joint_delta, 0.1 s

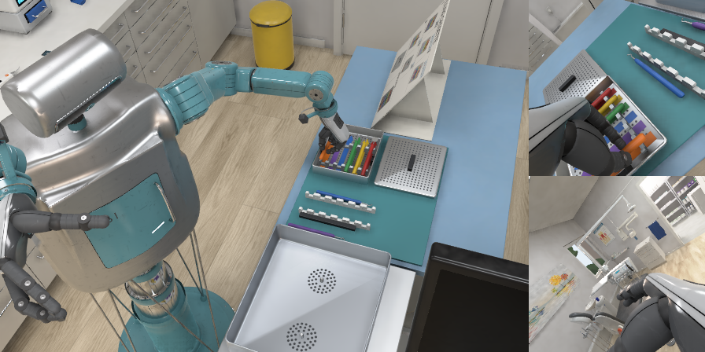R joints 124 38 -65 109 -132 96 -27, 509 -152 706, 83 55 -10, 54 -84 -11, 96, tips 15 -12 123, 21 106 124, 4 106 125. L joints -48 37 61 104 61 -79 -2, 128 609 67, -33 -19 -92, -80 -46 38, 0, tips 15 -37 124, 17 -56 125, 7 -45 63. Torso joints 385. Base. Camera 947 -158 1233, -55 36 -75, 63 77 -9

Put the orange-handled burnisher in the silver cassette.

L500499483519458503538501t501488496i502511496m500500500 B500500500
